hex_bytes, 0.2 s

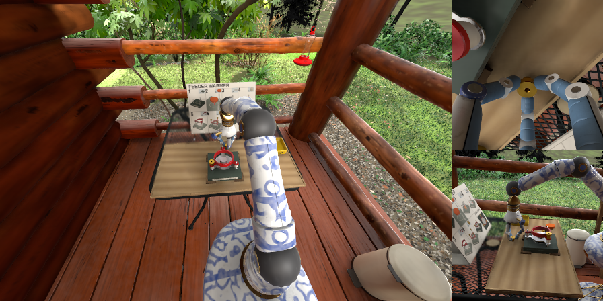R 8 611 622, 0 100 0, -17 0 98, 21, tips 0 -19 146, 15 9 146, -16 9 146. Camera 1377, 0 73 69, 100 0 0

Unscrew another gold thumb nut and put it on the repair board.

800800800800800800F368007A182587884283A78B83E838
